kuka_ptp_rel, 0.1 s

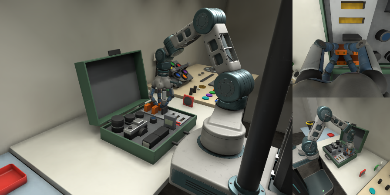R joints 80 -65 26 108 0 45 -60, 460 -260 87, 1 0 -100, 71 71 1, 29, tips 0 -24 156, 24 0 157, 0 24 156, -24 0 157. Torso joints 591. Base. Camera -92 680 563, 53 -76 -38, -81 -58 4

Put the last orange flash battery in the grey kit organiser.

GRIP(14.5)
SET_thumb({thumb_x 0.0, thumb_y -4.0, thumb_z 1.2})
SET_index({index_x 5.9, index_y 0.0, index_z 2.8})
SET_middle({middle_x 0.0, middle_y 7.0, middle_z 2.6})
SET_ring({ring_x -6.8, ring_y 0.0, ring_z 2.1})
